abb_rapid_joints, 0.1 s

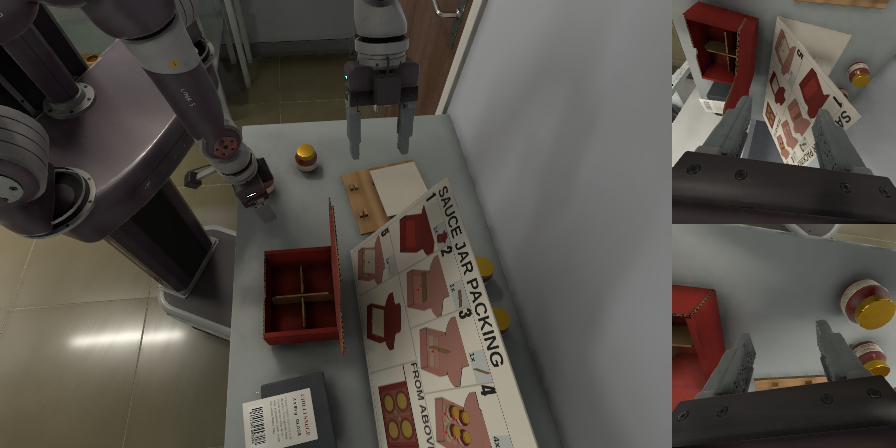R joints -39 19 36 118 -16 -2 12, 299 5 107, 12 11 -99, -68 74 0, 66. L joints -8 12 29 80 27 48 -71, 514 52 315, 19 -37 -91, 89 47 0, 66. Torso joints 775. Base. Camera 572 -323 734, -16 46 -87, 94 33 1
T_ROB_R: MoveAbsJ [-38.8,18.9,35.5,118.2,-15.5,-2.2,11.9], vmax, fine, tool0;
T_ROB_R: g_MoveTo 66.0;
T_ROB_L: MoveAbsJ [-7.6,12.3,29.1,79.6,27.2,47.7,-71.1], vmax, fine, tool0;
T_ROB_L: g_MoveTo 66.0;
Set_torso [774.6];
Set_base [0.0,0.0,0.0];

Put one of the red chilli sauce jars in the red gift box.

T_ROB_R: MoveAbsJ [-41.6,19.9,37.8,119.4,-23.0,-13.1,4.7], vmax, fine, tool0;
T_ROB_L: MoveAbsJ [-7.7,12.3,29.1,79.7,27.3,47.7,-71.1], vmax, fine, tool0;
